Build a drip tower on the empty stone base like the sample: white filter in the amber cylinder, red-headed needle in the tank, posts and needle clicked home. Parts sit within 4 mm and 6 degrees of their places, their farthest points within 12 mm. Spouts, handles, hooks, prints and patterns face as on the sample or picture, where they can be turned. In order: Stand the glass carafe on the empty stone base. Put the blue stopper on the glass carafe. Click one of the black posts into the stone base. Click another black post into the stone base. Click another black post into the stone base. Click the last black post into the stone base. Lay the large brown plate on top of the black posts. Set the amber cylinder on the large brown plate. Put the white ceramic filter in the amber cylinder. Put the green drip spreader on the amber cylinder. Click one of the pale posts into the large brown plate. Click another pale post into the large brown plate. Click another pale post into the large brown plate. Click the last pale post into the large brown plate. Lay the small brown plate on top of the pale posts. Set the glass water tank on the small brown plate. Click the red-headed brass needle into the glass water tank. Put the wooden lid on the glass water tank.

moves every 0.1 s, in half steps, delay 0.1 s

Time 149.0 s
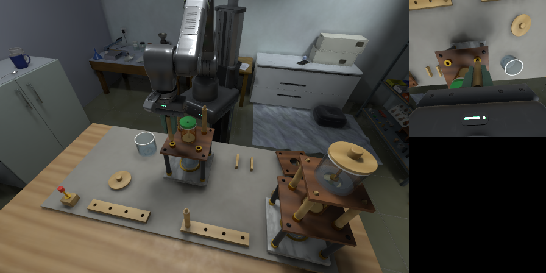C542 R473607364500600500402500521016e498495436

R502510501
R501510502
R499510502
R499510502
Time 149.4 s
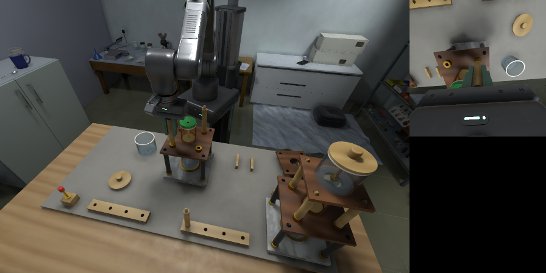C542 R473610364500600500402500521016e498496434

R501512502
R501512502
R501510502
R501508502
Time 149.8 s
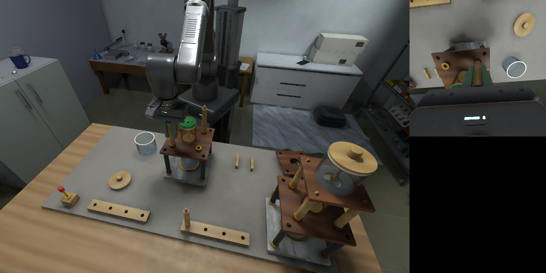C542 R473613364500600500402500521016e497496433

R501512502
R499516502
R501520502
R501524502
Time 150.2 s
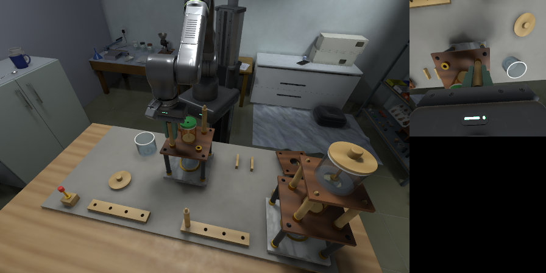C542 R473613364500600500402500521016e497497432

R501530502
R501534502
R501540502
R500502500
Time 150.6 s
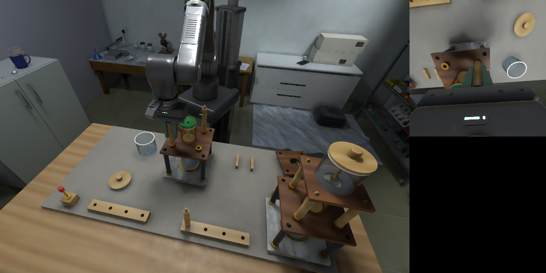C542 R473613364500600500402500521016e497497432

hold
hold
hold
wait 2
R501498502
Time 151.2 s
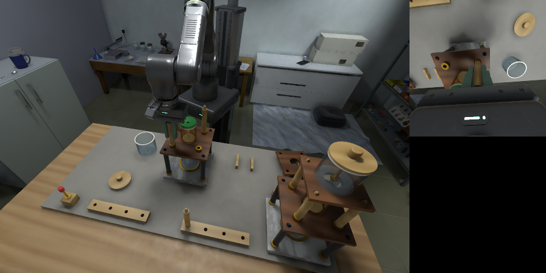C542 R473613364500600500402500521016e497497432

hold
hold
hold
hold
R501500502500500500518
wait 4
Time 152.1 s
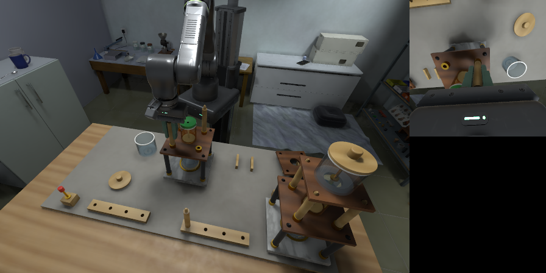C542 R473613364500600500402500521034e497497432

hold
R499492502
R499480502
R501462502
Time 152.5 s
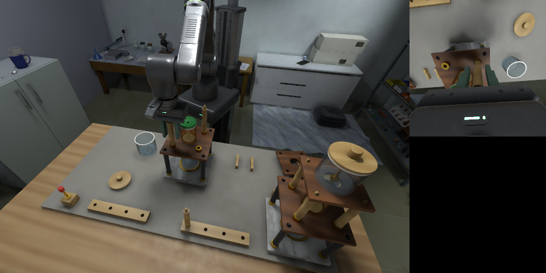C542 R473611364500600500402500521034e497496433

R501440502
R501424498
R503416489
R507428479
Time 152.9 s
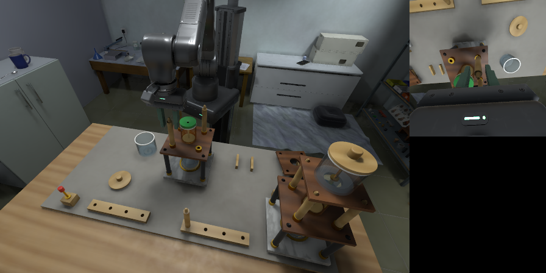C542 R474596363500600500402500521034e498493440

R509450473
R511482464
R514514453
R516538439
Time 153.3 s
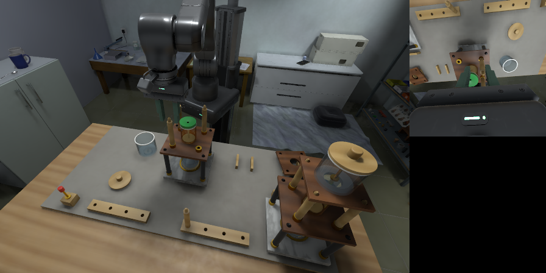C542 R476591356500600500402500521034e499494439

R519552426
R523558419
R525562416
R523562419
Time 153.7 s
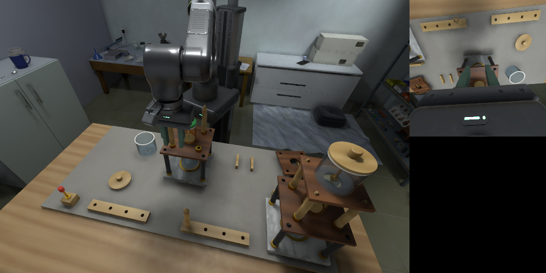C542 R481604338500600501402500521034e500505418

R523562419
R523560417
R523562417
R522560428
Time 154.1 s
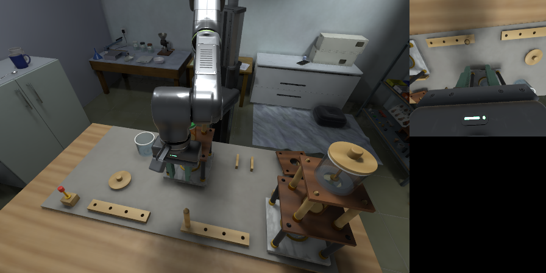C542 R485616321500600501402500521034e502515405

R517556441
R512546459
R507536479
R502520493
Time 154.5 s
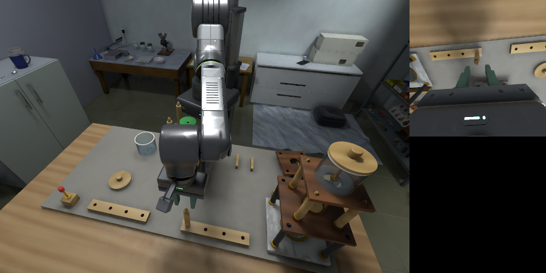C542 R489628309500600501402500521034e504530392

hold
hold
R499498504
hold
R499502502
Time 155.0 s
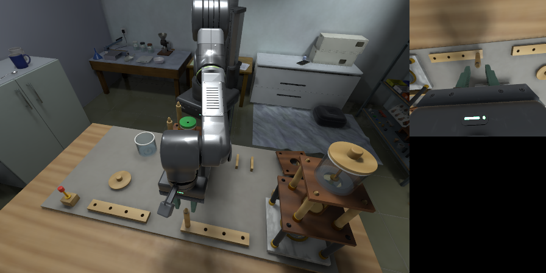C542 R489630309500600500402500521034e504531392

R499508502
R499520504
R499530504
R501540502
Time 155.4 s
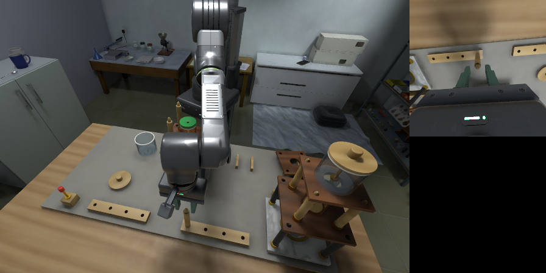C542 R488633309500600500402500521034e504532390

R501550502
R501552502
R499548502
R499542502
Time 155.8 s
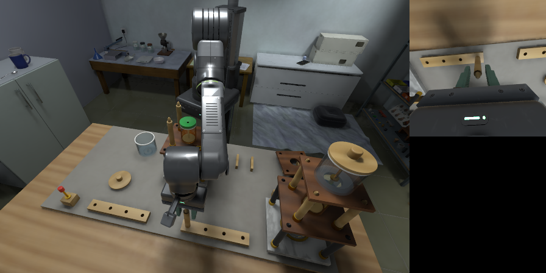C542 R489643309500600500402500521034e504538387

R499536502
R501528502
R501518502
R501510502
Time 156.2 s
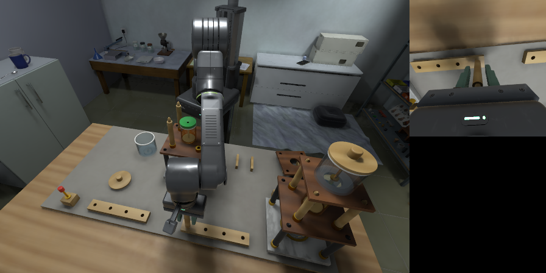C542 R489651309500600500402500521034e504541385

hold
hold
hold
R499498502498500501466
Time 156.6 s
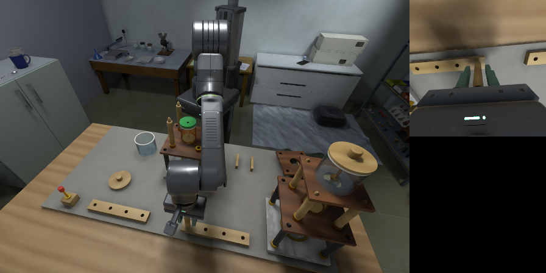C542 R489652309500600500402500521034e504541385

hold
hold
hold
hold
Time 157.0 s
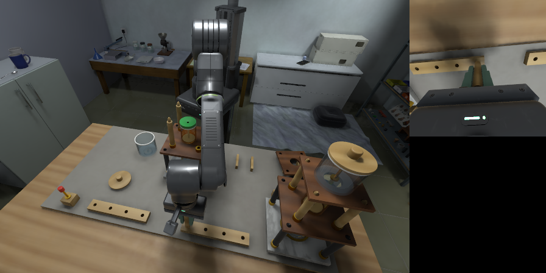C542 R488652309500600499402500521016e504541385

hold
R501490504
R501480504
R500462506
R499442513
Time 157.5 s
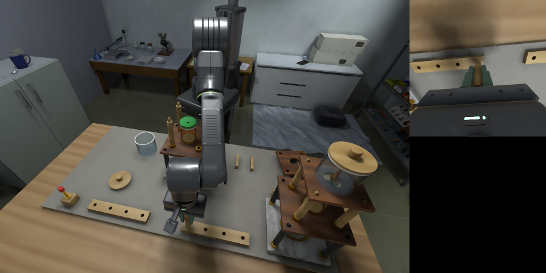C542 R489648310500600499402500521016e504539386

R504424528
R508416550
R510414568502500499500
R511420578
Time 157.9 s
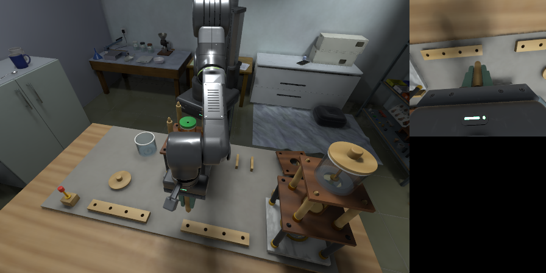C542 R490632319500600499402500521016e505524397

R512426582
R513430584
R514432587
R512434590
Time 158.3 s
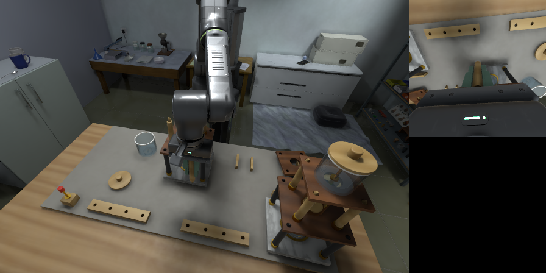C542 R493617336500600500402500521016e506508414

R512436588
R513442584
R512460575
R509480562
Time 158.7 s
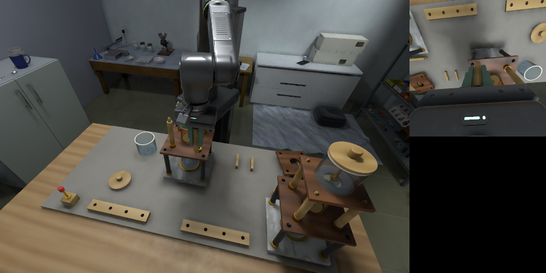C542 R496605354500600500402500521016e506497431

R505498542
R503512524
R501516512
hold
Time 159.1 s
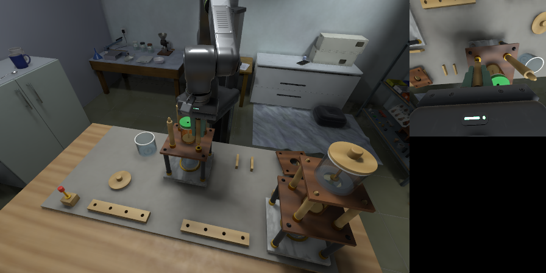C542 R496606360500600500402500521016e506495435

R499502502
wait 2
R501498502
hold
R500504500
R498508501
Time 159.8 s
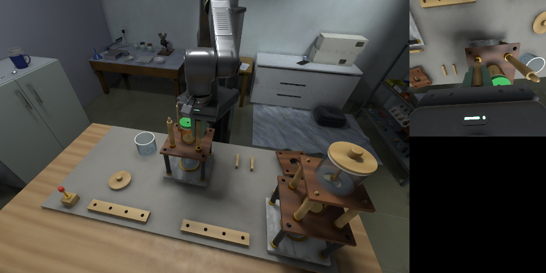C542 R497607360500600500402500521016e506495435

R498510501
R501510502
R501510502
R501510502
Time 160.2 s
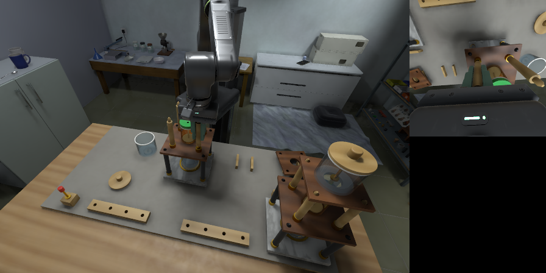C542 R497610359500600500402500521016e507496433

R499510502
R499510502
R499510502
R501510502
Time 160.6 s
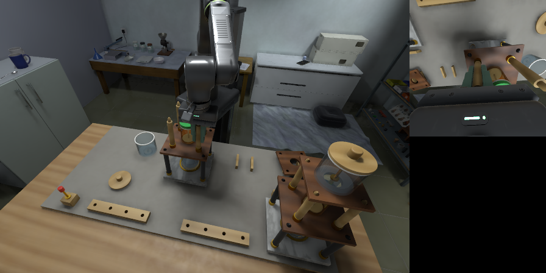C542 R496613359500600500402500521016e507497432

R501510502
R499512502
R499518502
R501520502
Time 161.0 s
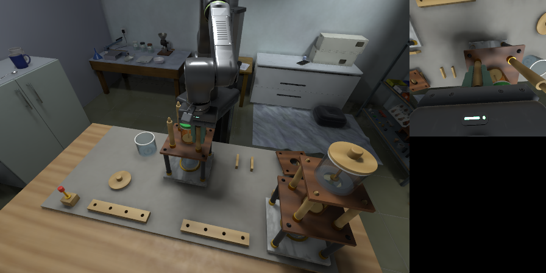C542 R496613359500600499402500521016e507497431

R501526502
R501530502
R501536502
R501540502
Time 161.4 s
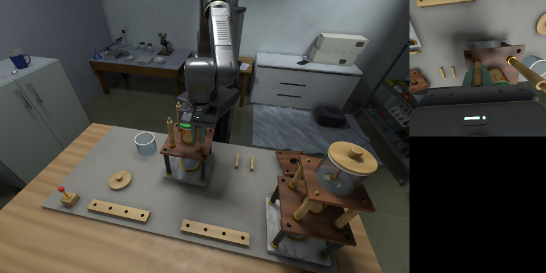C542 R496613359500600499402500521016e507497431

R499502498500500500500
R500502500
hold
R500502500500500500500
